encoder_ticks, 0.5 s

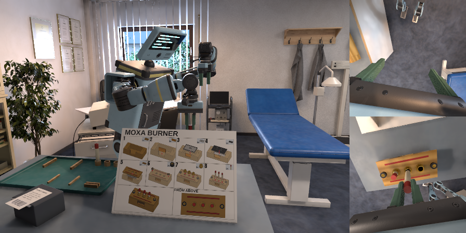R joints 101 53 -69 80 -96 105 93, 540 -399 213, 0 0 -100, -92 -39 0, 17. L joints 121 18 -68 91 105 -115 80, 428 60 373, 0 0 -100, 0 100 0, 110. Torso joints 475. Base. Camera 1009 -1420 512, -46 86 -21, 88 47 -1
3202,2651,1258,2961,952,3244,3101,17,3426,2249,1269,3086,3247,742,2954,110,475,0,0,2048

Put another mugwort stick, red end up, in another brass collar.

3186,2659,1256,2974,945,3226,3105,11,3426,2249,1269,3087,3247,742,2954,110,475,0,0,2048
